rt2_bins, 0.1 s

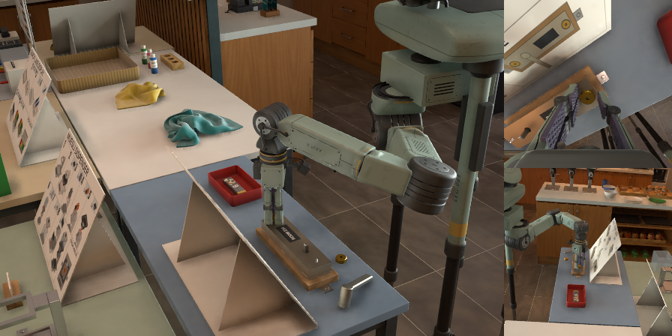R 582 61 867, 0 0 -100, -40 -92 0, 33. Base. Camera 951 1171 1621, -24 -85 -47, -95 29 -4

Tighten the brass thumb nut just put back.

0 128 128 128 128 128 167 185 128 128 128
